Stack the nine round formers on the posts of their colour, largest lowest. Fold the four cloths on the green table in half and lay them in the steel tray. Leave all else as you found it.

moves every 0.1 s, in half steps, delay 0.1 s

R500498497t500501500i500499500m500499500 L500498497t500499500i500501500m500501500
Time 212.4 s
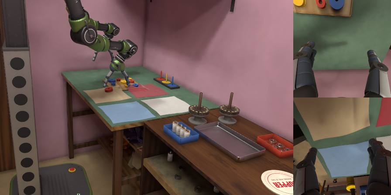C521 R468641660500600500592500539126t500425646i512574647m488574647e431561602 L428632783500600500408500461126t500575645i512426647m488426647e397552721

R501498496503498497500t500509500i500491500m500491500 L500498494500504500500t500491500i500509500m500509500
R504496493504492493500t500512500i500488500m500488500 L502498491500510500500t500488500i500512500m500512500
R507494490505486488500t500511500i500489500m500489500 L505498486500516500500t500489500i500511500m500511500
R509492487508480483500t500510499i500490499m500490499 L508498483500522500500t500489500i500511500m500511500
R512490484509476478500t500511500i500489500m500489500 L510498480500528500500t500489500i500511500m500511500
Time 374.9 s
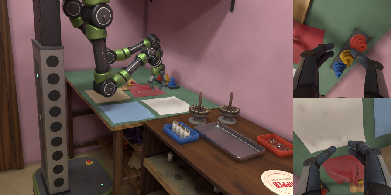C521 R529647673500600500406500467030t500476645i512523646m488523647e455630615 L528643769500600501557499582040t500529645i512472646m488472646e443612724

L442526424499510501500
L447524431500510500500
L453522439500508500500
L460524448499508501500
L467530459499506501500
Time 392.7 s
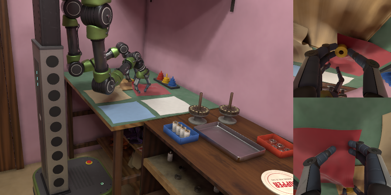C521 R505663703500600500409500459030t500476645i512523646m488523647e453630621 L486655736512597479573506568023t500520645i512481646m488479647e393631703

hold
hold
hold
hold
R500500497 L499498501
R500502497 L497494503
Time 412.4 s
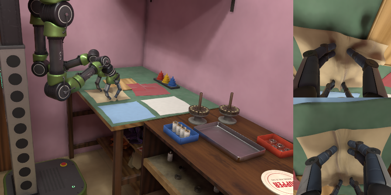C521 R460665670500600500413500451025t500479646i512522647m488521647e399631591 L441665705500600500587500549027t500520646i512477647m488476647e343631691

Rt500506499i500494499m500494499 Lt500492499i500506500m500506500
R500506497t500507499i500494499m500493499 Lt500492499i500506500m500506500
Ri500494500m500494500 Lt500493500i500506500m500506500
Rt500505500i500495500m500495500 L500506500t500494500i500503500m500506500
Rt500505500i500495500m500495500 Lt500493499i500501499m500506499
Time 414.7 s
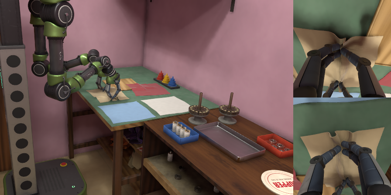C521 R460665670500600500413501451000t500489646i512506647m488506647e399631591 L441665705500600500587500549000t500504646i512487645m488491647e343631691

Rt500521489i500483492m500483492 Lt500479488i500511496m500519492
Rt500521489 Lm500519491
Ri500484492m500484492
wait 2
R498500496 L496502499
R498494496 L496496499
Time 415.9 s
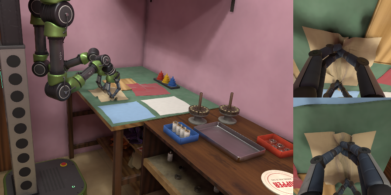C521 R460662670500600500413500451000t500492644i512503646m488504646e400631592 L441662705500600500587500549000t500496642i512491644m488495646e343631691

R500472500 L499470499
R499472499 L499472499t500489492
R499472499 L499474499
R499476499 L499476499
R500480500 L499480499
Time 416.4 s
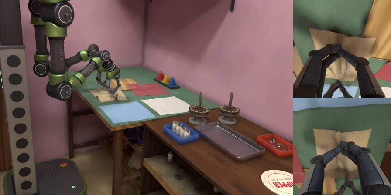C521 R460656670500600500413500451000t500492644i512503646m488504646e401631594 L441656705500600500587500549000t500497642i512491644m488495646e345631691

R500486500 L499486499
R499490499 L499490499
hold
hold
hold
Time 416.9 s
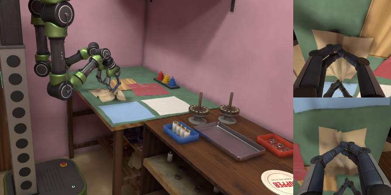C521 R461653670500600500413500451000t500492644i512503646m488504646e402631595 L441653705500600500587500549000t500497641i512491644m488496646e346631691

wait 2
L501504499t500490493i500507497m500513493
R500502500 L504508498t500500498i500502499m500505496
R500504500 L507516495t500514503i500495502m500493500
R500508500 L510520495t500520504i500491503m500487501
R500510500 L512526492t500518504
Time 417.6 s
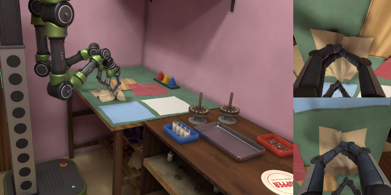C521 R461653670500600500413500451000t500492644i512503646m488504646e402631595 L442655704500600500587500549000t500504642i512490644m488493645e347631691

R500510500 L512528492
R500510500 L511530494
R500510500 L507528495
R499508499 L504526496
R499506499 L501522499
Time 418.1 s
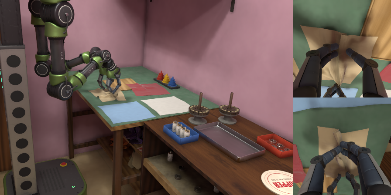C521 R461656670500600500413500451000t500492644i512503646m488504646e401631594 L444661703500600500587500549019t500518646i512483646m488483647e347631691

R499504499 L499516499
L499510499
L499506499
hold
hold
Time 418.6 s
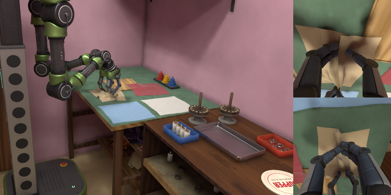C521 R461657670500600500413500451000t500492644i512503646m488504646e401631594 L445664703500600500587500549019t500518646i512483646m488483647e346631691

R497500500
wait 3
L499502499
L499504499
hold
L497504500
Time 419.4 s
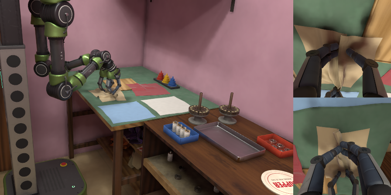C521 R461657670500600500413500451000t500492644i512503646m488504646e401631594 L445665703500600500587500549019t500519646i512483646m488483647e346631691

L497504500
L497506500
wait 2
Lt500505500i500494501m500495501
L500504500t500515499i500484500m500485500
Lt500523499i500476500m500477500
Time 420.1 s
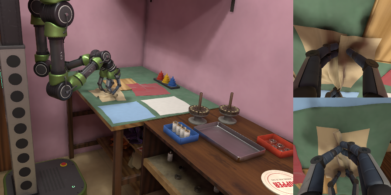C521 R461657670500600500413500451000t500492644i512503646m488504646e401631594 L445665703500600500587500549021t500520645i512482646m488482646e346631691

L497502500t500522499i500475500m500475500
R499498499 L496502499t500516499i500479499m500479499
Lt500510499i500486499m500485499
Lt500497500i500502500m500502500
L499502499t500486500i500514500m500515500
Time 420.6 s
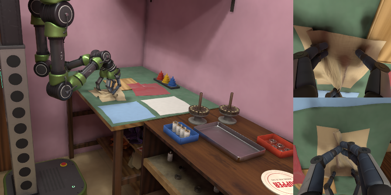C521 R461657670500600500413500451000t500492644i512503646m488504646e401631594 L445665703500600500587500549069t500543644i512457645m488456645e346631691

Lt500477498i500522499m500522499
L500504500t500477496i500522498m500522498
Li500516498m500517498
Lt500494499i500509499m500510499
Lt500500502i500504501m500505501
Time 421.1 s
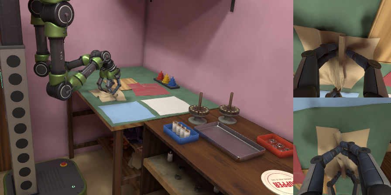C521 R461657670500600500413500451000t500492644i512503646m488504646e401631594 L445665703499600500587501549023t500518641i512478644m488478644e346631691

Lt500503503
Lt500504503i500500502m500500502
Lm500500501
hold
Lm500500501
Lt500501501i500499501
Lt500502501m500499501
Lt500511501i500488501m500488501
Lt500520501i500479501m500479501
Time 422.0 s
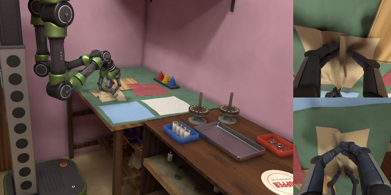C521 R461657670500600500413500451000t500492644i512503646m488504646e401631594 L445665703500600500587500549022t500520645i512481646m488482646e346631691

Lt500521500i500477500m500477500
L496506499t500517500i500480500m500479500
Lt500510499i500485500m500484500
hold
Lt500502500i500493501
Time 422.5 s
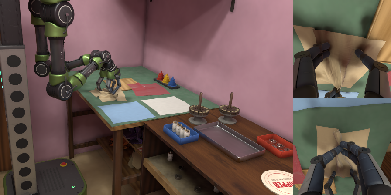C521 R461657670500600500413500451000t500492644i512503646m488504646e401631594 L445665703500600500587500549065t500542645i512461645m488461646e346631691

Lt500499500i500496501m500496501
L497504500501500499500t500498500i500498501m500498501
Lt500497500i500499501m500500501
L496506499t500495501i500501502m500501502
Lt500495501i500502502m500503502
Lt500496500i500503501m500504501
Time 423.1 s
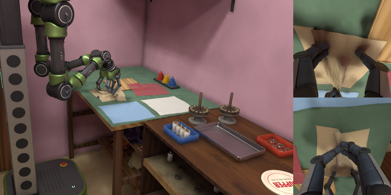C521 R461657670500600500413500451000t500492644i512503646m488504646e401631594 L445665703500600500587500549065t500540645i512459646m488458646e346631691

Li500503501m500504501
Li500504501m500505500
Lm500506500
Li500505500m500507500
Li500506500m500507500
hold
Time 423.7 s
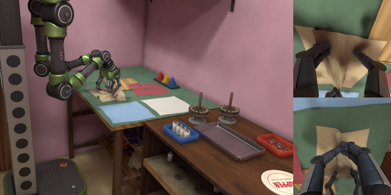C521 R461657670500600500413500451000t500492644i512503646m488504646e401631594 L444665703499600500587501549058t500536645i512461647m488462647e346631691

Li500507500m500507499
Lm500508499
Li500508500
Lm500502500
Li500509500m500498501
Lt500497501i500504500m500503501
L500506500t500495500i500501500m500505500
L500504500
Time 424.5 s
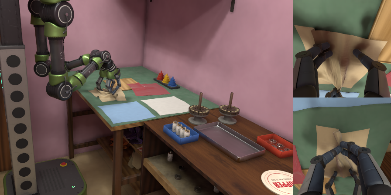C521 R461657670500600500413500451000t500492644i512503646m488504646e401631594 L444665703499600500587501549054t500536645i512462647m488468647e346631691

Lt500495500
Lt500495500m500501500
Lt500495500
Lt500495500
Lt500495500i500501500
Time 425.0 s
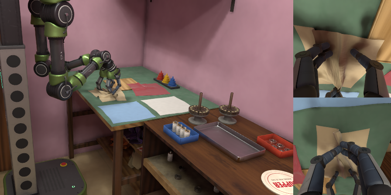C521 R461657670500600500413500451000t500492644i512503646m488504646e401631594 L445665703500600500587500549047t500529645i512461647m488469647e346631691

Lt500495500
Lt500495500
Lt500495500i500501500
Lt500495500
Lt500495500
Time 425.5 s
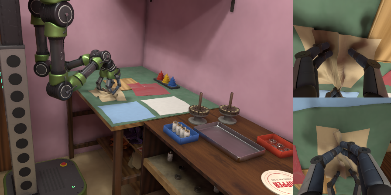C521 R461657670500600500413500451000t500492644i512503646m488504646e401631594 L445665703500600500587500549041t500522645i512461647m488469647e346631691

Lt500495500
Lt500495500
Lt500495500i500501500
L497504500t500495500
Lt500494500m500501500
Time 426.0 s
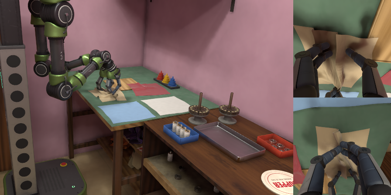C521 R461657670500600500413500451000t500492644i512503646m488504646e401631594 L445665703500600500587500549035t500517646i512461647m488469647e346631691

Lt500494500
Lt500494500
Lt500494500
Lt500496500
Lt500496498i500503500m500504500
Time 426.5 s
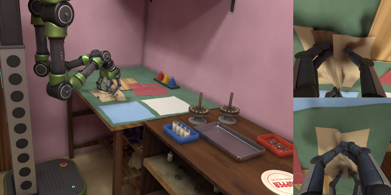C521 R461657670500600500413500451000t500492644i512503646m488504646e401631594 L445665703501600500587499549029t500511646i512461647m488469647e346631691

Lt500493497i500507500m500507499
Lt500492496i500508499m500508499
hold
Lt500496498i500507499m500505499
L500502500t500497499m500504499
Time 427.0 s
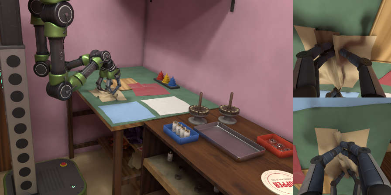C521 R461657670500600500413500451000t500492644i512503646m488504646e401631594 L444665703500600500587500549015t500502642i512466646m488475646e346631691

Li500504500m500504499
Lt500498500
Li500504500m500503500
hold
Lt500498500i500504500m500502500
Lt500496498i500507499m500504499
Lt500490495i500512498m500509498
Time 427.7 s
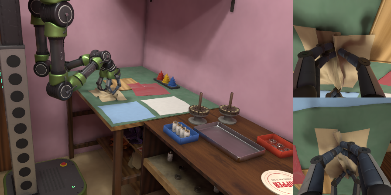C521 R461657670500600500413500451000t500492644i512503646m488504646e401631594 L444665703500600500587500549007t500498642i512469646m488480645e346631691

Lt500487493i500515497m500512496
Lm500511497
Lt500489494i500509498m500512496
Li500508498
Lt500489494m500513496
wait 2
Li500509498m500514496
hold
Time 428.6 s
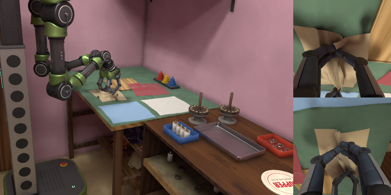C521 R461657670500600500413500451000t500492644i512503646m488504646e401631594 L445665703500600500587500549000t500493641i512480645m488482645e346631691

hold
Lm500514495
Li500509497
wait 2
R499496499 L500496500
R499494499 L499490501
R499490499 L499484501
R499486499 L496476502
R499482499 L496472502
R500480500 L496468502
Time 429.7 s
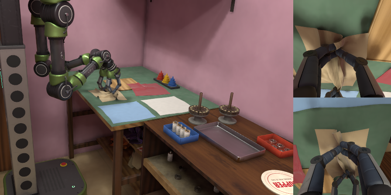C521 R461656670500600500413500451000t500492644i512503646m488504646e401631594 L444663703500600500587500549000t500493641i512480645m488483645e346631691

R500480500 L497466503m500514495
R499480499 L497464503
R499480499 L497466503499500501500
R499480499 L497466503
R499480499 L496466504
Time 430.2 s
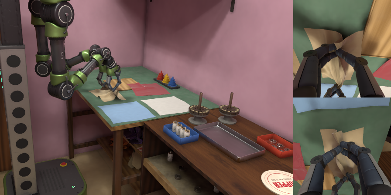C521 R461652670500600500413500451000t500492644i512503646m488504646e402631596 L444657704500600500587500549000t500493641i512480645m488483645e348631691

R499480499 L495466503
R499482499 L495468503
R499484499 L496472502
R499486499 L497476503
R499488499 L499480501
